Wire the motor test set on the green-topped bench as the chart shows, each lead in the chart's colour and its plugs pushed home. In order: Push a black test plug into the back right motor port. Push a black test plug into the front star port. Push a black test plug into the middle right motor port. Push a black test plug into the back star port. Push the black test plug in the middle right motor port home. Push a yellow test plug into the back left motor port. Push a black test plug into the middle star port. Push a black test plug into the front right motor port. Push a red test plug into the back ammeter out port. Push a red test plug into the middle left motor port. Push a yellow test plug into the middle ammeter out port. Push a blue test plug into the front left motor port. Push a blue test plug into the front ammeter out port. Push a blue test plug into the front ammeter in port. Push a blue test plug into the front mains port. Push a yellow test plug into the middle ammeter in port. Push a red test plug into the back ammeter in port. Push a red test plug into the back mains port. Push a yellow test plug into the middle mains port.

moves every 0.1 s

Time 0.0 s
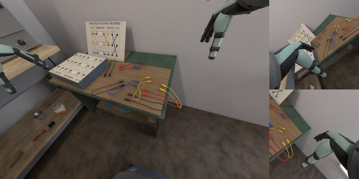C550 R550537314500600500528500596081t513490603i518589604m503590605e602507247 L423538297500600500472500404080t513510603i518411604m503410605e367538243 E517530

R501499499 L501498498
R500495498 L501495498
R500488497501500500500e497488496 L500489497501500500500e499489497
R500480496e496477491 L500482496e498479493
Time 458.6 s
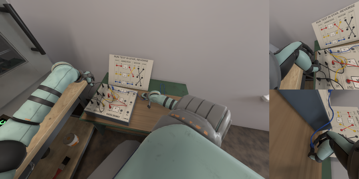C549 R534672371523594527424500565002t515528590i517548591m506536560e592607297 L444605350530595508525500403011t514478590i514443592m506464562e421577253 E454546

Rt501510496i501491496m500500497
Rt501508497i500493496
Rt500504499i498495498m500500497
Ri498496498
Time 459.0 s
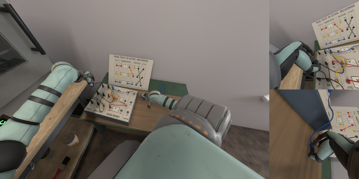C549 R534672371523594526424500565001t515528590i517548592m506536557e592607297 L444605350530595508525500403011t514478590i514443592m506464562e421577253 E454546

Rt501504498m500500497
hold
Rt500502499i500498499m500500499
Rt499500500i499500500m500500502
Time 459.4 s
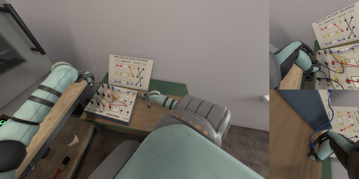C549 R534672371523594526424500565002t515528590i516548592m506536554e592607297 L444605350530595508525500403011t514478590i514443592m506464562e421577253 E454546

Rt500499500i500501500m500500502
Rt500498500i500502500
Rt500497500i500503500
Rt500496500i500503500
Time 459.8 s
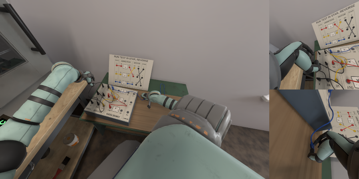C549 R534672371523594526424500565005t515525590i515550592m506536556e592607297 L444605350530595507525500403011t514478590i514443592m506464562e421577253 E454546

Ri500506500m500500502
Ri499505499m500500504
Ri499503500m500500505
hold
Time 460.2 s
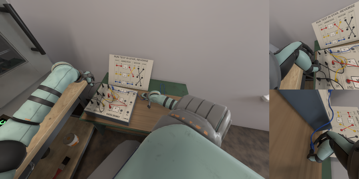C549 R534672371523594527424500565010t515523590i515555592m506536560e592607297 L444605350530595508525500403011t514478590i514443592m506464562e421577253 E454546

Rm500500502
Rm500500501
hold
Rt500501500
hold
Rm500500501
hold
Rt500504500i501495500
R500500498
Rt500504500i501495500
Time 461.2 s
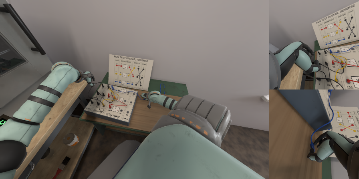C549 R534672371523594526424500565005t515526590i515552592m506536562e592607297 L444605350530595508525500403011t514478590i514443592m506464562e421577253 E454546

R500499499i500495500
R500499499i500495500
Rt500498500i500498499
Rt500503498i501496497m500500498
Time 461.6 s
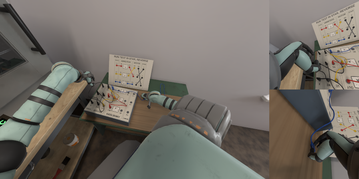C549 R534673371523594527424500565003t515527591i515548592m506536562e592607297 L444605350530595508525500403011t514478590i514443592m506464562e421577253 E454546

Rt501507496i502493495m500500497
Rt501509495i502492495
Rt501510495i501491495m500500497
Rt501510496m500500497
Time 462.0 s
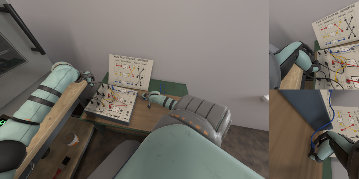C549 R534673371523594526424500565002t515527590i516548591m506536559e592607297 L444605350530595507525500403011t514478590i514443592m506464562e421577253 E454546

hold
Rm500500497
hold
hold
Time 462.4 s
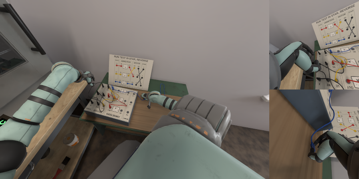C549 R534673371523594526424500565002t515527590i515548591m506536555e592607297 L444605350530595508525500403011t514478590i514443592m506464562e421577253 E454546

R499485499499500501500t501510495m500500498
R496471500498500502500
R488460502495500505500
R480453503492500508500m500501499
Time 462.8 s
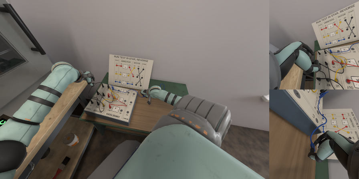C549 R530660372518596521424500565002t515528590i515548591m506536554e595602300 L444605350530595508525500403011t514478590i514443592m506464562e421577253 E454546

R475448504490500509500
R473447504488499510500
R470451505486499512500
R467458505484500514500e488482531
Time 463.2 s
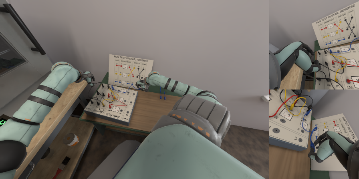C549 R517639373502600502424500565002t515528590i515548591m506537553e595591314 L444605350530595508525500403011t514478590i514443592m506464562e421577252 E454546

R464475506481500516500e480496526
R463491507479500518500e474508521
R462497507479500519500
R462499507479500519500
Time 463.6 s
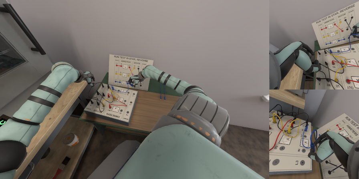C549 R500635375476593471424501565002t515528590i515547591m506537553e585592324 L444605350530595508525500403011t514478590i514443592m506464562e421577252 E454546

R462500507480500519500
R462501506480500518500
R463504505481500517500
R464509505482500516500i502490495m500501499
